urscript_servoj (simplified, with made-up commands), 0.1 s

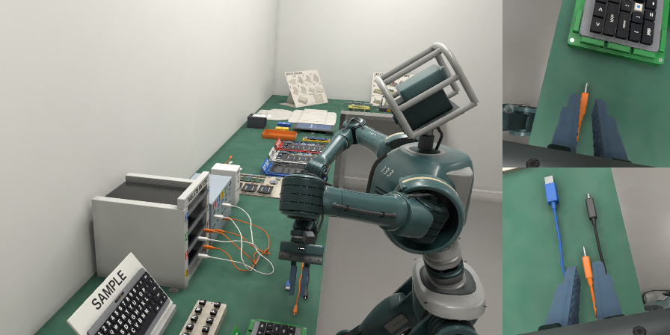R joints 100 64 -116 133 -109 102 -22, 323 -341 869, 0 -50 -87, -100 -2 2, 15. L joints 109 32 -124 129 -90 93 2, 317 220 875, 0 51 -86, 100 -1 0, 15. Torso joints 342. Base. Camera 239 1263 1544, 19 -93 -31, -98 -21 4
right: servoj([1.7400, 1.1118, -2.0321, 2.3153, -1.9093, 1.7843, -0.3849])
right: rq_move(220)
left: servoj([1.9020, 0.5609, -2.1573, 2.2582, -1.5775, 1.6159, 0.0385])
left: rq_move(221)
set_torso([0.342])
set_base([0.000, 0.000, 0.0000])

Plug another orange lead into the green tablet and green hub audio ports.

right: servoj([1.7088, 1.1113, -2.0620, 2.2909, -1.9541, 1.7469, -0.3807])
left: servoj([1.8612, 0.5516, -2.1897, 2.2378, -1.6248, 1.5883, 0.0540])
